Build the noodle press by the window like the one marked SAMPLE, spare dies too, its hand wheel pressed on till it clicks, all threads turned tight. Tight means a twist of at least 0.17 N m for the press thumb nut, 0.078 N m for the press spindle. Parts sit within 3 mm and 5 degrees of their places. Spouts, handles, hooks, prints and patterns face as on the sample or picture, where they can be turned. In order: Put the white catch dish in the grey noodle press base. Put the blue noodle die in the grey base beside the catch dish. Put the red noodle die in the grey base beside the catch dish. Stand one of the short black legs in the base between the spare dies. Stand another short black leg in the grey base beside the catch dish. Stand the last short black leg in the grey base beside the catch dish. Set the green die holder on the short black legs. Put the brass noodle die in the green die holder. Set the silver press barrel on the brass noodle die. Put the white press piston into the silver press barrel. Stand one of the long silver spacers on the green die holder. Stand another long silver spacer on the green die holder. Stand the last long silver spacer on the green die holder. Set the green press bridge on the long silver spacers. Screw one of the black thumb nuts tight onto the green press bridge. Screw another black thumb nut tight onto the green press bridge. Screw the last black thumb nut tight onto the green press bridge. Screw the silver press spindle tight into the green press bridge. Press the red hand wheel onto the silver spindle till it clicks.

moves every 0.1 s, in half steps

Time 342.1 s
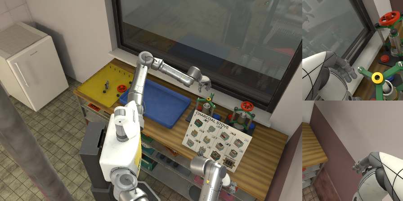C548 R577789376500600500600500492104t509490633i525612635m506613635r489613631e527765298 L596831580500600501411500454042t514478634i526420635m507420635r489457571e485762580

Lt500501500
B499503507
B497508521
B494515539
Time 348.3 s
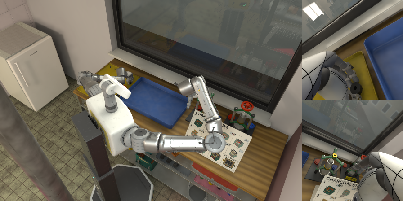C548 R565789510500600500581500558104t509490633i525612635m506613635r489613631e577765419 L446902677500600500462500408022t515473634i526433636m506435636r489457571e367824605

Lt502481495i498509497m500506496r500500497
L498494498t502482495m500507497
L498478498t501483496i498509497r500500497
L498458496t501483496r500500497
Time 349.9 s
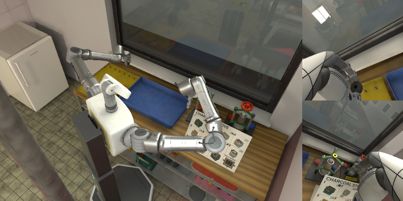C548 R565789511500600500581500558104t509490633i525612635m506613635r489613631e577765419 L445839674501600501466501406017t515469634i527433636m506437635r489453560e359768607

L497426488t501478493i497514495
L497446494t501478493
L496472498t501478493m500507497
Lt501481494i498512496m500505498
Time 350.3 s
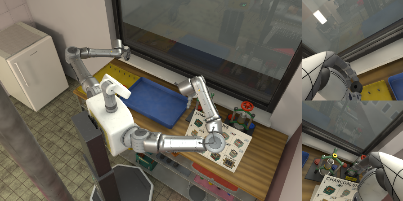C548 R565789511500600500581500558104t509490633i525612635m506613635r489613631e577765419 L445828673500600500467500406017t515469634i526433636m507437635r489453560e357769606

Lt500485496i498511497m500503499
Lt500485496
Lt500485496 B500499499
Lt500485496m500504498 B502496491
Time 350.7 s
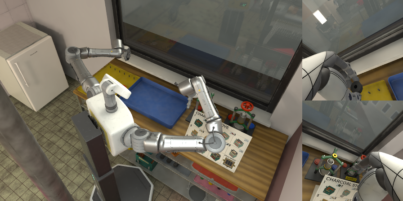C548 R565789510500600500581500558104t509490633i525612635m506613635r489613631e577765419 L445827672500600500467500406018t515469634i527433636m507436635r489453560e357769606

Lt500485495 B506488476
Lt500485495 B511480458
Lt500485495 B514473444
Lt500485496 B516469436
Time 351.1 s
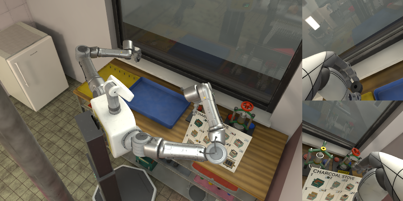C548 R576789492500600499587500549104t509490633i525612635m506613635r489613631e578766399 L475828666500600500456500410018t515469634i527433636m507436635r489453560e380768609

R501500494 Lt500485496 B516467433
Lt500485496 B515469436
Lt500485496 B513473443
Lt501485496 B511479456
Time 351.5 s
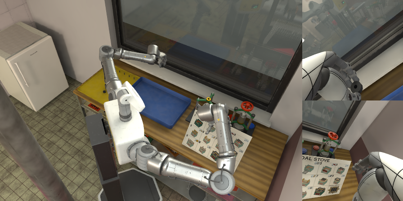C548 R591789456499600500595500532104t509490633i525612635m506613635r489613631e575765366 L523827646499600500441500420018t515469634i527433636m507436635r489453560e419770609

Lt501485496 B507487471
Lt501485496 B504494486
Lt501485496 B505495486
Lt501485496 B511491473
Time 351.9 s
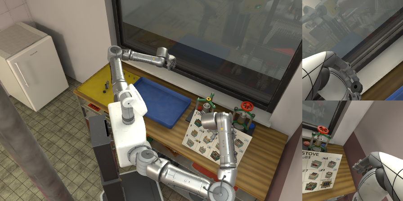C548 R593789445500600500597500526104t509490633i525612635m506613635r489613631e573765355 L538827639500600500436500423018t515469634i527433636m507436635r489453560e433770607

Lt501485496 B517484456
Lt501485496 B522479443
Lt501485496 B525475435
Lt501485496m500503499 B526475432
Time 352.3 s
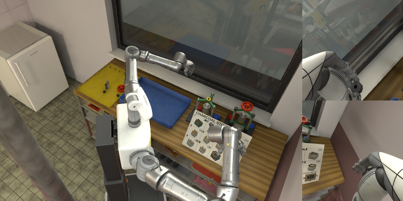C548 R602789417499600500599501510104t509490633i525612635m506613635r489613631e566766331 L577827617500600500424500435018t515469634i527433636m507436635r489453560e468768603

Lt501485496 B525476436
Lt501485496i497511496 B521480444
Lt501485496 B516485458
Lt501485496 B510491474
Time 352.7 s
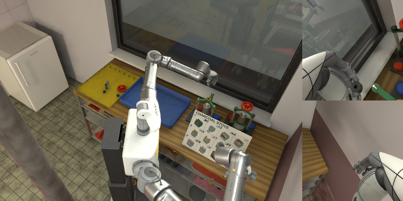C548 R604789387500600500600500494104t509490633i525612635m506613635r489613631e555765309 L613827588499600501415500448018t515469634i526433636m507436635r489453560e502770592

Lt501485496
Lt501485496
Lt501485496
Lt501485496
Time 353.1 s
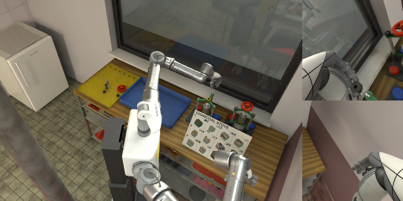C548 R603789384500600500600500492104t509490633i525612635m506613635r489613631e554765307 L616827586500600500414500449018t515469634i526433636m507436635r489453560e506770591

Lt500485496
L499496494500500500500t500485496
Lt500485496
Lt500485496
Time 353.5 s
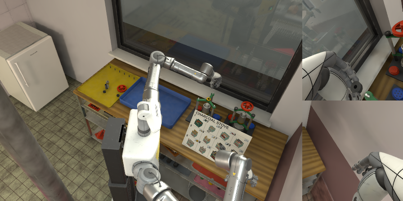C548 R604789384499600500600501492104t509490633i525612635m506613635r489613631e554765307 L616827585500600500414500449018t515469634i526433636m507436635r489453560e506769591

Lt500485496
Lt500485496
L496498498t500485496
L498512498t500485496
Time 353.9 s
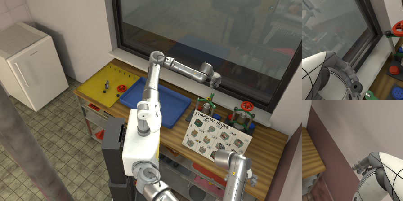C548 R604789384500600500600500492104t509490633i525612635m506613635r489613631e554765307 L616828586500600500414500449018t515469634i526433636m507436635r489453560e506770591

L498534498t500485496
L498544498t500485496i499511496
L496542498t500483496i499512496m499504499e515486496
L496524498t501481495i498513496m499505499e508498499
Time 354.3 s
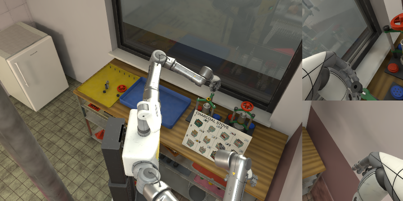C548 R604789384500600500600500492104t509490633i525612635m506613635r489613631e554765307 L616836585499600500414500449018t515469634i527433636m507436635r489453560e508767590

L496508498t500485496i497511497m500503499e504502500
Lt500485496e502500500
L494496499t500485496i498512496
Lt500485496
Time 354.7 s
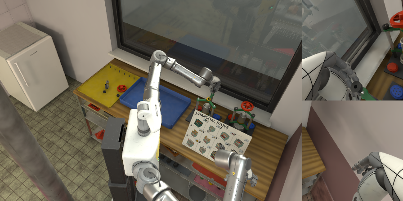C548 R604789384500600500600500492104t509490633i525612635m506613635r489613631e554765307 L617838585500600500414500449018t515469634i526432636m507436635r489453560e508767590

Lt500485496
L494500499499500494500t500485496
L490506501498500486500t500485495i497511496
L488512501499500488500t500484495i497512496m499504498
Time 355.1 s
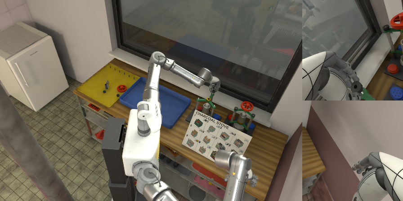C548 R604789384500600500600500492104t509490633i525612635m506613635r489613631e554765307 L616839586504600499414503449018t515469634i527433636m507436635r489453560e505773591

L492514501t500481495i497513496m499505498
L496512498500500498500t500485496i498511496m500503499
L498512496t500485496
L496514498t500482495i498512496m500503499
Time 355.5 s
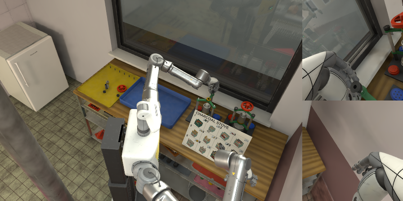C548 R604789384500600500600500492104t509490633i525612635m506613635r489613631e554765307 L616841586507600499414506449018t515469634i527433635m507436635r489453560e504776592

Lt501480494i497514496m500505498
L496500498t500481495
Lt500484496i497513496m500504499
Lt500487496i498512496m500503499
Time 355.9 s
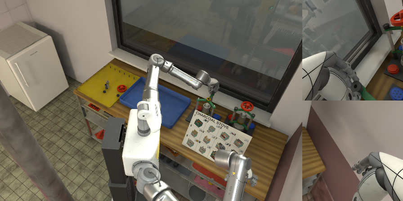C548 R604789384500600500600500492104t509490633i525612635m506613635r489613631e554765307 L616843586507600499414506449018t515468634i527432636m507436636r489453560e504776592

L496496496501500506500t500488496i498511496e517476496
L498496496501502512500t500489497i498510497e529456491
L498496498501518512500t500495499i499504499m500501499e525448489
L496496498501542506500t500500501i500500501m500500501
